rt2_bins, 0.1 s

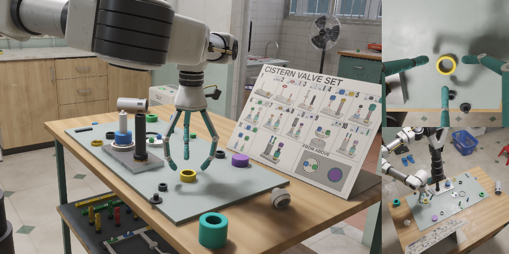R 406 -395 859, 0 0 -100, -61 -80 0, 68, tips 0 -41 199, 35 20 199, -35 20 199. Base. Camera -204 -1025 1240, 66 68 -31, 72 -69 3

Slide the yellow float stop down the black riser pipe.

0 128 128 123 128 128 128 160 128 130 128 127 127 128 130 127 128 128 128 128
